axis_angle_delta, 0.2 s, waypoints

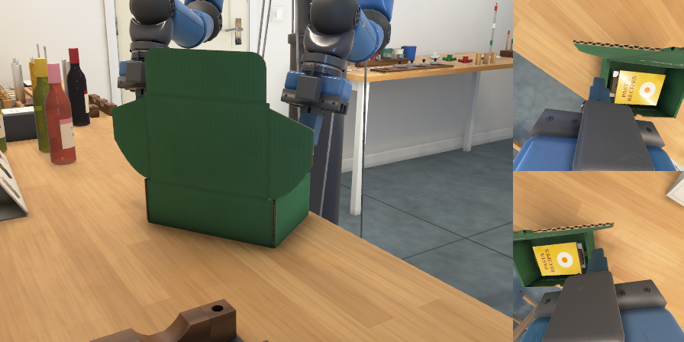R 639 -56 152, 31 9 -95, 8 -99 -7, 0. L 631 241 145, 33 -7 -94, -5 -100 6, 0. Base. Camera 1380 519 371, -86 -41 -30, -43 90 0

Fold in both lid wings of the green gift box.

right position: 2.0 -3.3 2.0; rotation: -0.04 -0.98 0.17 8.6; gripper: 0.0
left position: 1.7 3.0 1.9; rotation: 0.01 -0.98 -0.18 8.4; gripper: 0.1
base: 0.0 0.0 0.0
